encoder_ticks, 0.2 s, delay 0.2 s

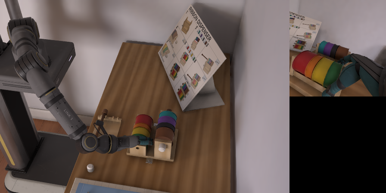R joints 61 78 28 61 -127 -50 91, 562 -247 40, 29 56 -78, 94 -1 34, 81, tips 13 -9 104, 18 88 104, 4 88 105. Torso joints 575. Base. Camera 721 -986 1024, -13 70 -70, 98 18 0
2746,2934,2364,2741,606,1475,3089,81,13,-9,104,18,88,104,4,88,105,575,0,0,2048

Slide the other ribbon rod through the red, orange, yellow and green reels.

2749,2918,2364,2753,607,1476,3093,81,13,-9,103,18,87,104,4,88,105,575,0,0,2048
